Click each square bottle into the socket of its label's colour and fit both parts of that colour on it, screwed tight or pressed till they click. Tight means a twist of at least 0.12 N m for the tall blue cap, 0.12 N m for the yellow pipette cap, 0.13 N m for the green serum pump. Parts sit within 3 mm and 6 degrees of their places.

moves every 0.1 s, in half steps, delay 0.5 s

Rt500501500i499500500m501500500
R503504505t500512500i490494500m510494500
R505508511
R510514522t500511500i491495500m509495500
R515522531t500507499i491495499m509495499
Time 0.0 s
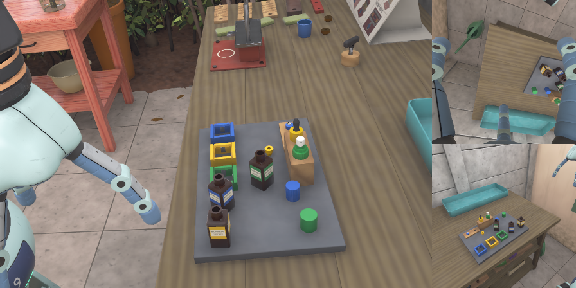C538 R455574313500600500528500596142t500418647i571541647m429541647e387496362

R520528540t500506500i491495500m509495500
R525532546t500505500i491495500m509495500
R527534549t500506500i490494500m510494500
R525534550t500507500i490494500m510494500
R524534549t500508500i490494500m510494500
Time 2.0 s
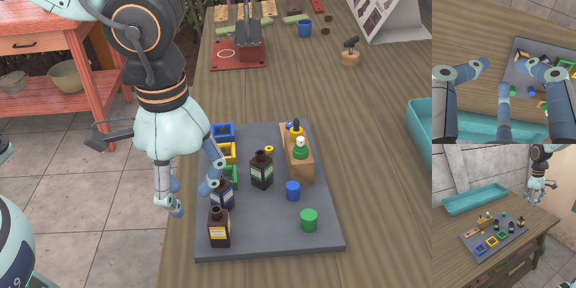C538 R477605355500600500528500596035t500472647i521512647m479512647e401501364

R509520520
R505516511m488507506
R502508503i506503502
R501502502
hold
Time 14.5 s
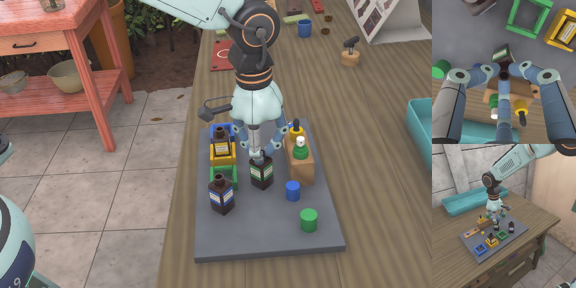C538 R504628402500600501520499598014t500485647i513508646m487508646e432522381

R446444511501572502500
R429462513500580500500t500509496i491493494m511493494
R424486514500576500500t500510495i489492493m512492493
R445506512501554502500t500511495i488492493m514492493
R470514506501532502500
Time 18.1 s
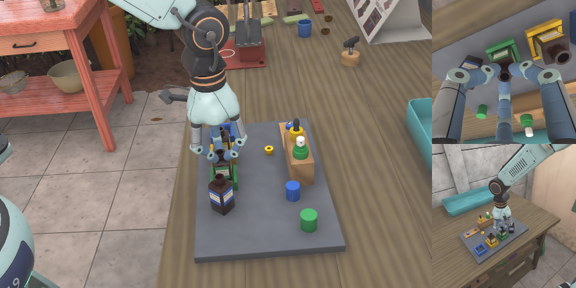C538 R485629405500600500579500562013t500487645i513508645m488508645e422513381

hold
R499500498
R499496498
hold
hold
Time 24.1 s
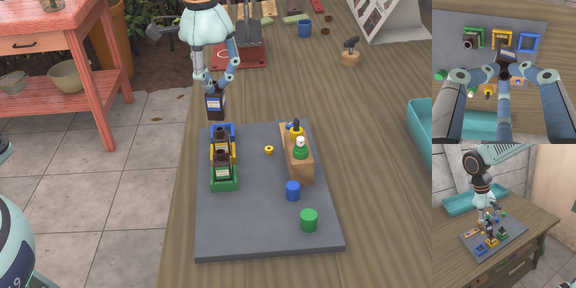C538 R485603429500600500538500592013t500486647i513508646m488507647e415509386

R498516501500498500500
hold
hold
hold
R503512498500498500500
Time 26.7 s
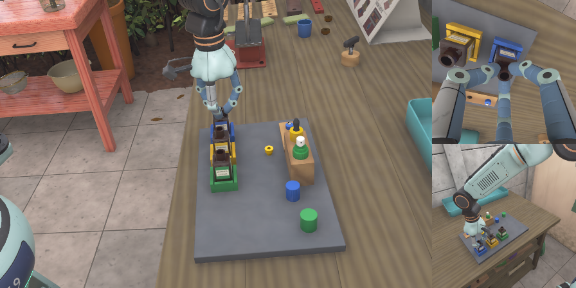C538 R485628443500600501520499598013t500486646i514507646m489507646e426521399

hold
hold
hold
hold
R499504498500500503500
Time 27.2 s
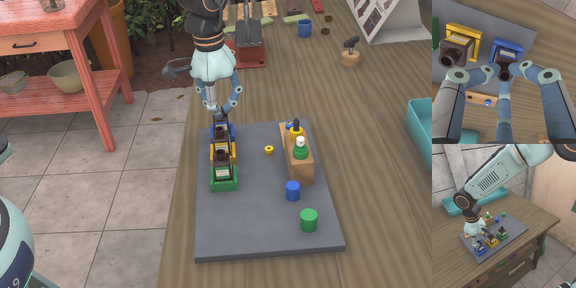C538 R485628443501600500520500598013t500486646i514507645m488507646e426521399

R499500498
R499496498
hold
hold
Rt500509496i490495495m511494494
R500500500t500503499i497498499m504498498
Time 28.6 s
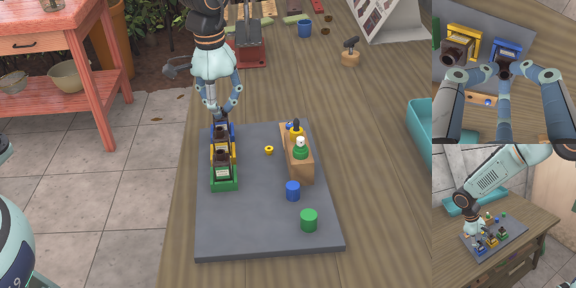C538 R485627443500600500520500598018t500483646i516509646m486509647e426521398

R571488426
R572492428
R572496425
R569498428
R566502430
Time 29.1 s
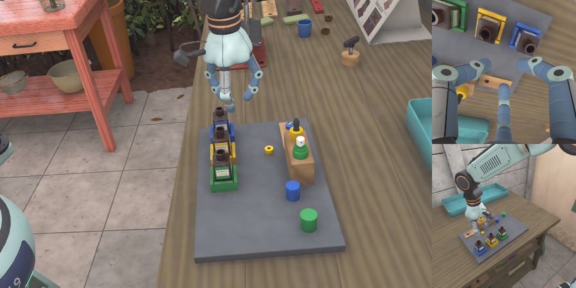C538 R495617432500600501520499598040t500472646i524514646m475514647e426519393

R558506440499498498500
R540510460
R524510476
R509508489
hold
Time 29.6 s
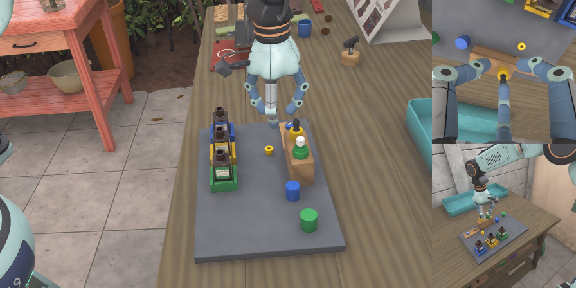C538 R514615413499600501520499598040t500472646i524514646m475514647e435527387

R500500500
hold
R500502500
R500516500
R501532502
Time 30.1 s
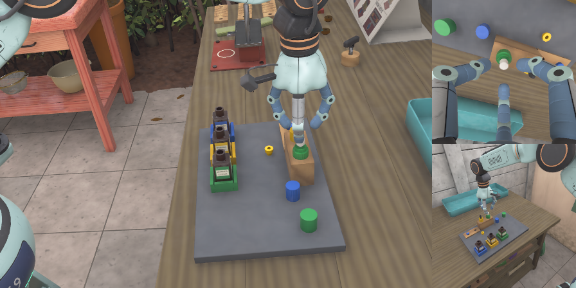C538 R522617405500600500519500598040t500472646i524514646m475514647e441533384

R501544502
R500548500
R499542498
R500530500
hold
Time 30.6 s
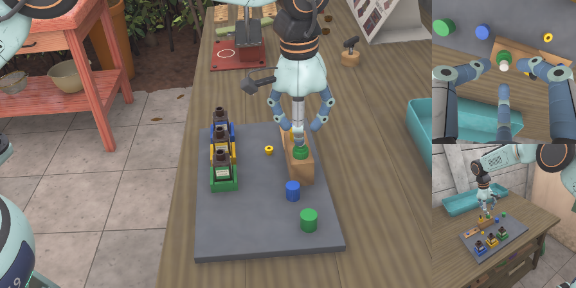C538 R522619405500600500519500598040t500472646i524514646m475514647e442534384

R498504501
hold
R500500500
Rt500504500i496498500m505497500
hold
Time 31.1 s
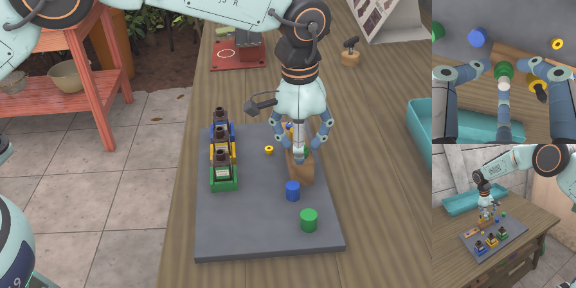C538 R523629405500600500519500598040t500472646i524514646m475514647e444537384

Rt500504500m505497500
Rt500504500i496498500m505497499
Rt500504500i496498500m505497499
Rt500504500i496498500m505497500
Rt500504500i496498500m500500501
Rt500502499i498498499m502499499
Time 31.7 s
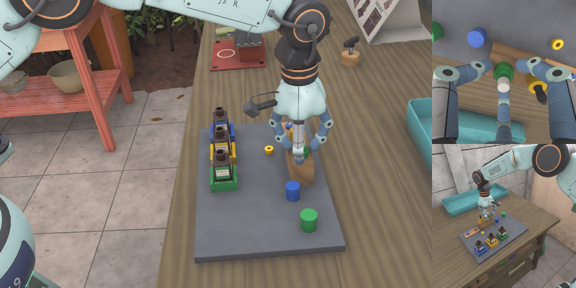C538 R522629405500600500519500598037t500473646i523513646m477513647e444537384

Rt500505497i493495496m508495495
Rt500507497i491494495m511493494
Rm510494495
Ri492496496m509495496
Rt500507497
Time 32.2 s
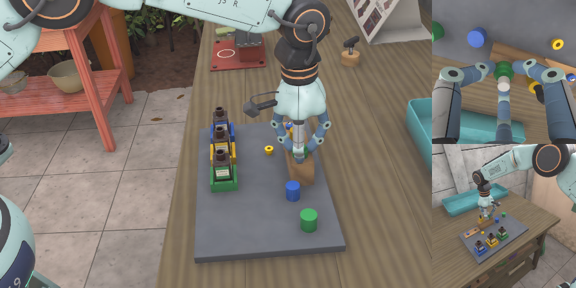C538 R522629405500600500519500598026t500478647i518511647m482510647e444537384

hold
hold
R500480500
R500458500
R493430500500490500500
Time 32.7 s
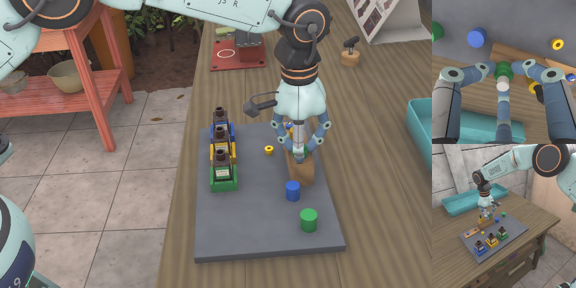C538 R522629405500600500519500598024t500479646i517510646m483509646e444537384

R481416501500474500500
R457432501500440500500
R433458503500406500500
R423474502498390501500i491494496m510495496
R425480504500388503500t500508497i490493495m511495495
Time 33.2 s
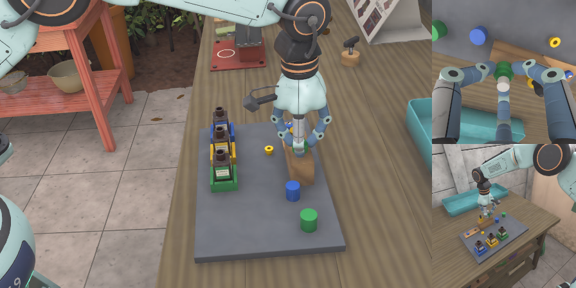C538 R523627405500600500519500598024t500479646i517510646m483509646e443536384

R426484503500390503500t500509496i489493494m513494494
R428486502500388500500t500510496i488493494
R426488503500394500500m512493494
R429492503501406502500
R445502502500428503500
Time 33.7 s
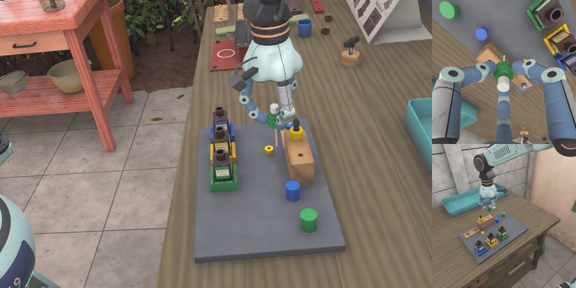C538 R509610405501600500457500590024t500479646i517510646m483509646e431520382

R467508501498454501500
R486506500500478500500
Rt500506497i492495496m508496496
R500500500
hold
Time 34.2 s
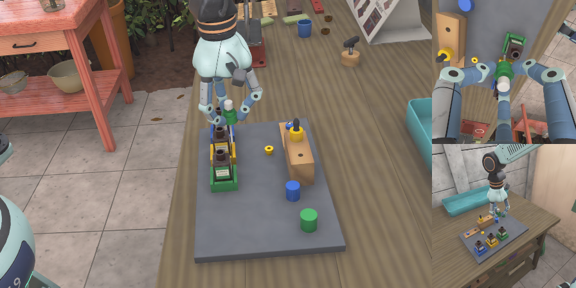C538 R492607406501600501403500523023t500480646i517510646m484509646e416508379

R500502500
R502512499
R503524500
R503530500
R500532500
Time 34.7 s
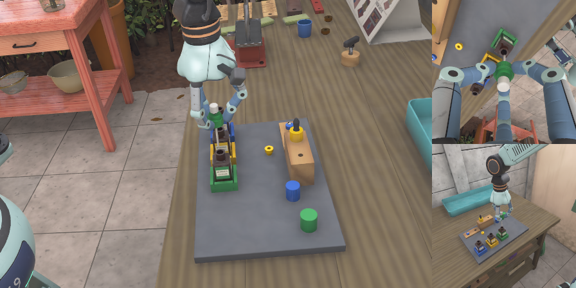C538 R485608405500600501400500493024t500479646i517510646m484509646e413507378

R497540500
R497550500
R498546501
R501534502
R500524500
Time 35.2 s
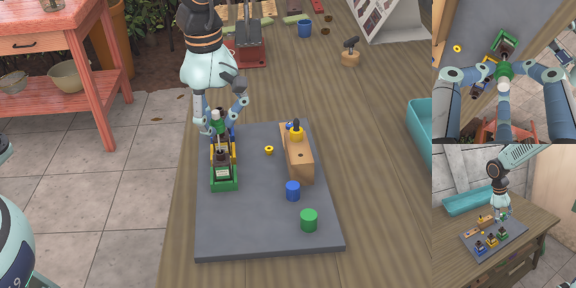C538 R485612406500600501400500494024t500479646i517510646m484509646e415508379

R497516500
hold
R500502500
hold
hold
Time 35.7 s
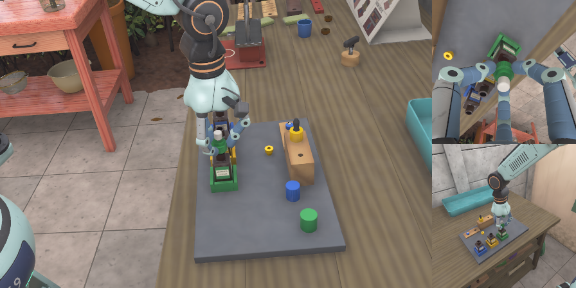C538 R485624406500600500400500494024t500479646i517510646m484509646e420511380

R500500500500524500500t500508497i489494495m511494495
R500502500500568500500t500509497
R500502500500598500500
R500504500500608500500i488494495m512492494
R500504500501608502500t500511495i486493493m514491492
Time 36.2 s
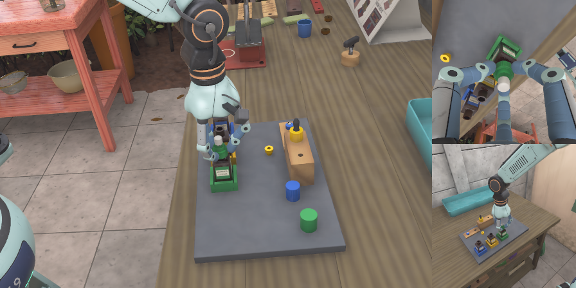C538 R485626406500600500400500494024t500479646i517510646m484509646e420512380

R500504500501610502500t500512495i484492492m515490491
R500504500498610501500i484491492m516491491
R500502500498610501500t500512495
R500502500500610500500
R500504500502610499500
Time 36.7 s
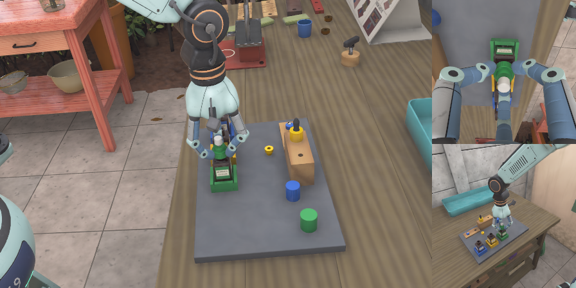C538 R485626406500600500416500554023t500480646i517510646m484510646e421512381

R500502500500610500500
R499502498500610500500
R500504500500610500500
R499502498500612500500
R499502498500610500500
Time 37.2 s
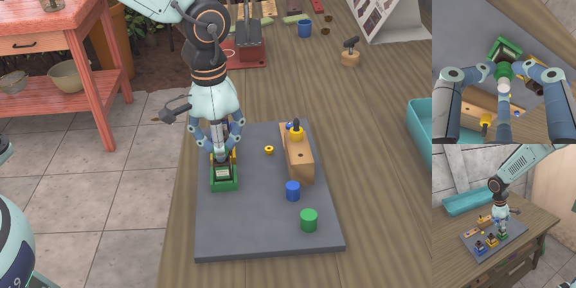C538 R485626406500600500503500600023t500480646i517510646m484509646e421512381

R498502501500608500500
R498502501500610500500
R500504500500610500500
R500502500500608500500
R498502501500608500500
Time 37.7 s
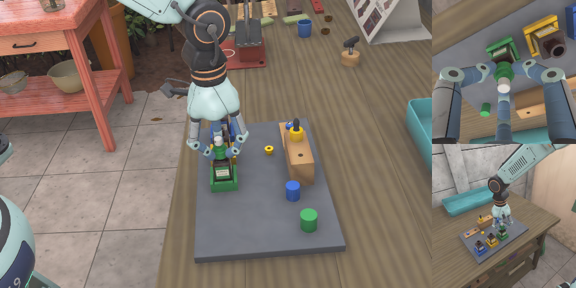C538 R485626405500600500587500548023t500480646i517510646m484509646e421512381

R498502501499610498500
R498502501499612498500
R498502501500610500500
R500502500500610500500
R500504500500610500500
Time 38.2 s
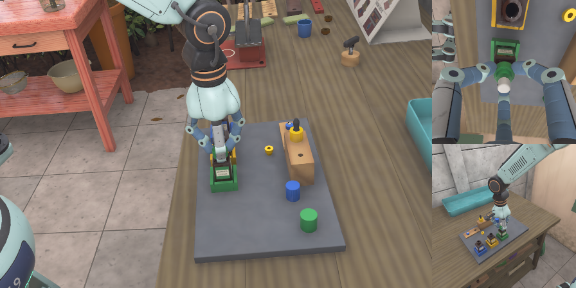C538 R485627405499600500587501451023t500480646i517510646m484509646e421512381

R498502501500610500500
R500502500500610500500
R500502500500608500500
R500502500500586500500
R500502500500542500500
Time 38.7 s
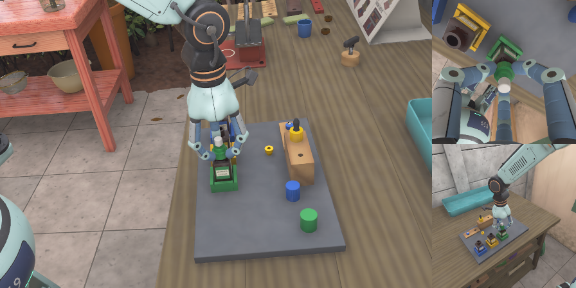C538 R485627405500600500503500400023t500480646i517510646m484509646e421512381

hold
hold
R500500500t500509496i487493494m512494494
R502500499500494500500t500503499i496498498m504498498
R502500499500482500500t500499500i501500500m499500500
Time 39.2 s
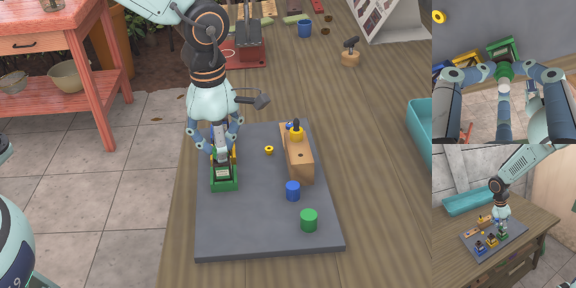C538 R485627406500600500420500440023t500480646i517510646m484509645e421512381

R500500500500466500500t500497500i503501500m498501500
R500500500500436500500t500496500i504502500m497502500
R500500500500406500500
R500500500500394500500i502501500
R500500500500390500500t500498500i502501500m497502500
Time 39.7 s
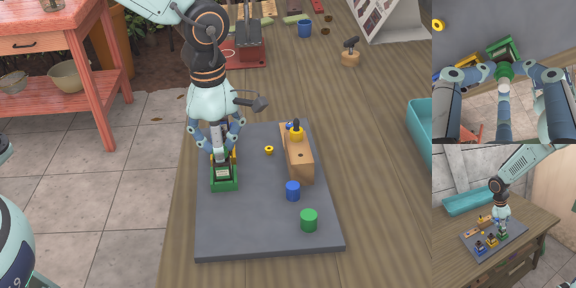C538 R485627406500600500417500444023t500480646i517510646m484509646e421512381

R500500500500390500500
R500500500500388500500i502500501m498502501
R500500500500390500500i501500501
R500500500500390500500
R500500500500390500500t500499501
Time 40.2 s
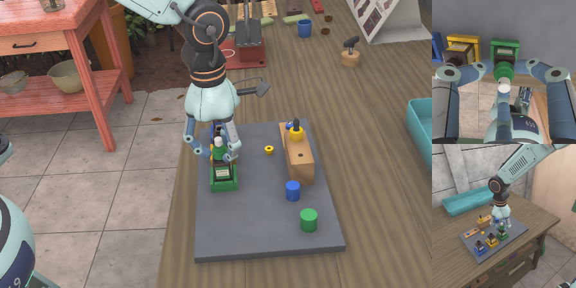C538 R485627406500600500469500405032t500475646i521513646m480511646e421512381

R500500500500390500500
R500500500500392500500
R500500500500392500500
R500500500500392500500
R500500500498392501500
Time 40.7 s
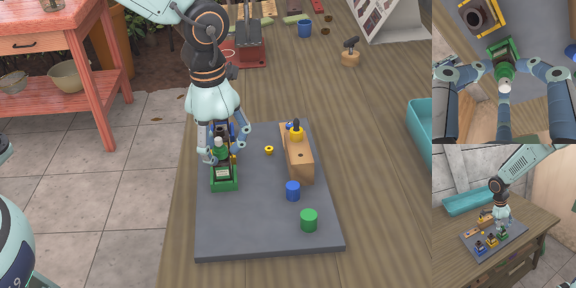C538 R485627406500600500565500424036t500474646i523513647m477513647e421512381

R500500500498390501500
R500500500500390500500
R500500500500392500500
R500500500500392500500
R501500502500390500500
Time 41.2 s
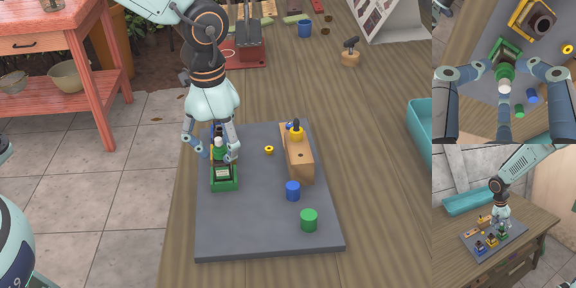C538 R485627406500600500599500517037t500473647i523513647m477513647e421512380

R500500500500392500500
R500500500500392500500
R500500500500390500500
R500500500500390500500
R500500500500390500500
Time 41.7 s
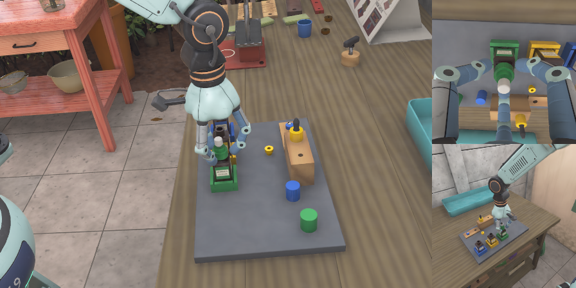C538 R485627406500600500537500593037t500473647i523513647m477513647e421512381

R500500500500392500500
R500500500500392500500
R500500500500390500500
R500500500500398500500
R500500500500436500500
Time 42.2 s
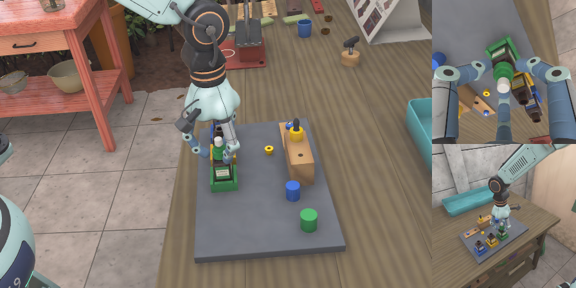C538 R485627406500600501440499580037t500473647i523513647m477513647e421512380

R500500500500476500500
hold
hold
R500500500500502500500t500506500i495497500m505497500
R500500500500506500500
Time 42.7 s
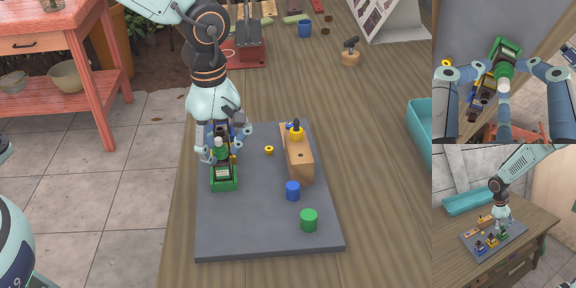C538 R485627406499600500400499493037t500473647i523513647m477513647e421512381

R500500500500510500500t500506500i495497500
R500500500500518500500t500506500i495497500m505497500
R500500500500554500500t500501500i499499500m505497500
R500500500500590500500i499500499m502498499
R500502500500606500500t500508496i490495495m508495495
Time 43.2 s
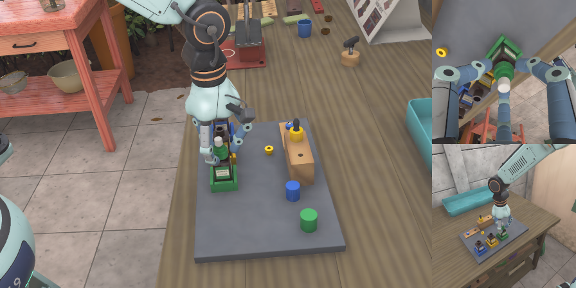C538 R485627406499600500402499482037t500473647i523513647m477513647e421512381

R502502499500612500500t500515493i482491491m514491491
R500500497500610500500t500519491i477488487m520488488
R500500500500612500500
R500500500498612501500m520487488
R500500500498612501500
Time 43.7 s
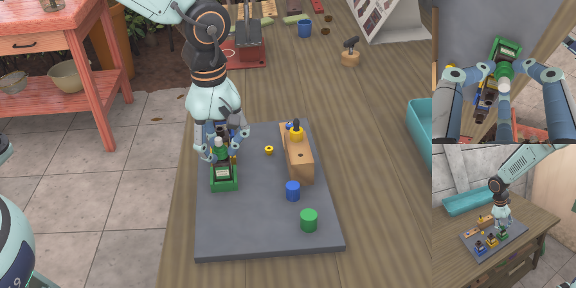C538 R485627406499600501402499522026t500478648i519510648m483510648e421512381

R500500500500612500500
R500500500500608500500
R500500500500612500500
R500500500500612500500
R499500498500610500500
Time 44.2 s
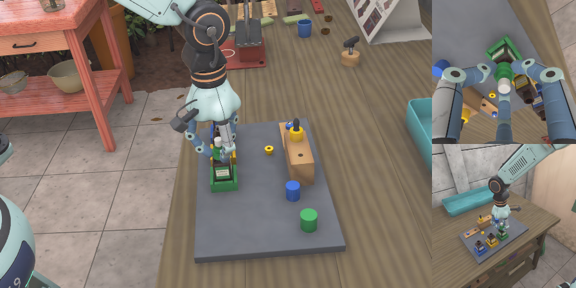C538 R485627405500600500469500595022t500481646i517509646m484510646e421512381

R499500498500610500500
R499500498500610500500
R499500498500612500500
R499500498500612500500
R499500498500612500500i478490488
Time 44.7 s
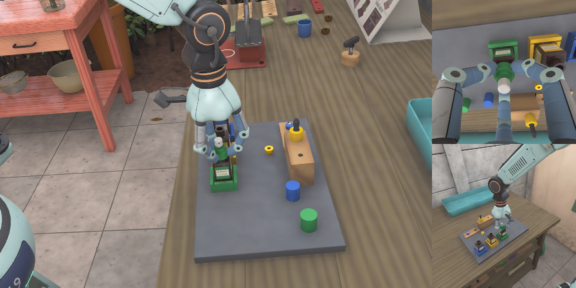C538 R485627405500600500567500574022t500481646i517509646m484510646e421513381

R499500498500612500500
R499500498500612500500
R499500498500610500500
R499500498500612500500
R499500498500610500500
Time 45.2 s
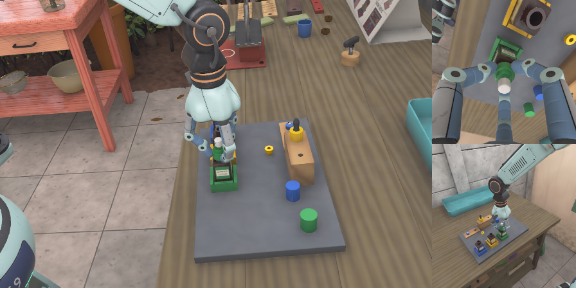C538 R485627405500600500598500481022t500481646i518509646m484510646e421512381

R499500498498610501500
R500500500498612501500
R500500500500610500500
R499500498500612500500
R499500498500604500500
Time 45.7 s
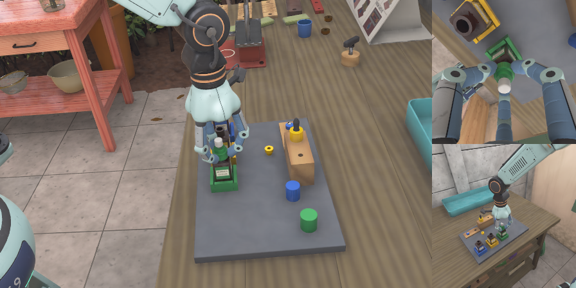C538 R485627405500600500533500406022t500481646i517509646m484510646e421512381

R500500500500566500500
R497498500500524500500
Rt500514494i481492490m516488490
R500500500t500512495i483494492m514489492
Rt500510496i486495494m512491494
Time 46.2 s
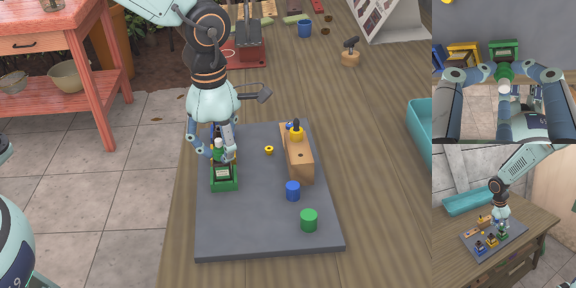C538 R485627406499600500436500423022t500481646i517509646m484510646e421513381

R500500500500498500500t500504498i495498498m505497498
R498500501500494500500t500499500i501500500m500501500
R498500501500484500500t500497500i503501500m498502500
R500500500500468500500t500495500i504502500m496503500
R500500500500436500500t500494499i506503499m494504499
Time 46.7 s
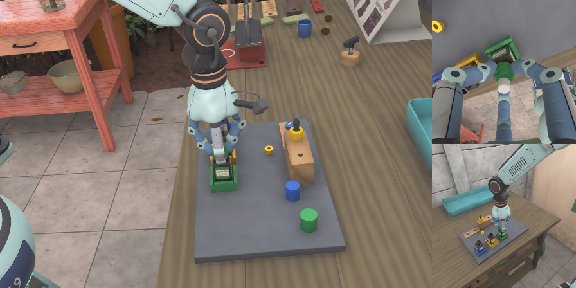C538 R485627406500600500416500445022t500481647i517509646m484509646e421513381

R500500500500406500500i504502500m495503500
R500500500500392500500t500498500m497502500
R500500500500388500500
R500500500500388500500
R500500500500392500500
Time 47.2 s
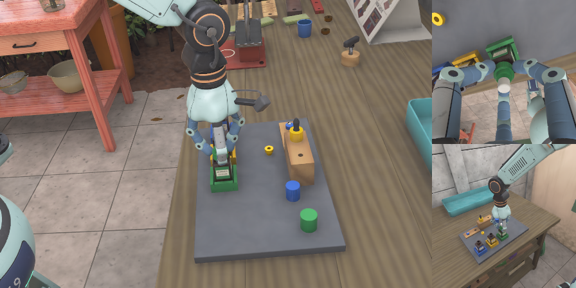C538 R485627406500600500422500438027t500478647i519511647m481510647e421513381

R500500500500390500500
R500500500500390500500
R500500500500392500500
R500500500500390500500
R500500500500390500500
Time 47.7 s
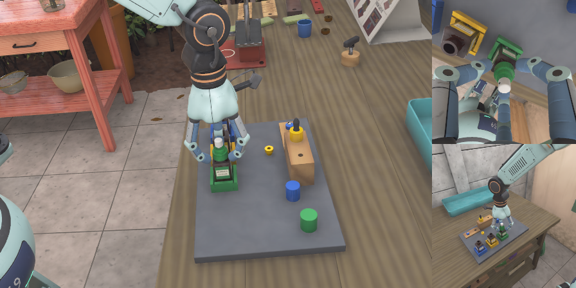C538 R485627406500600500511500401038t500473647i523513647m477514646e421513381

R500500500501390502500
R500500500501390502500
R500500500500398500500
R500500500500436500500
R500500500500476500500
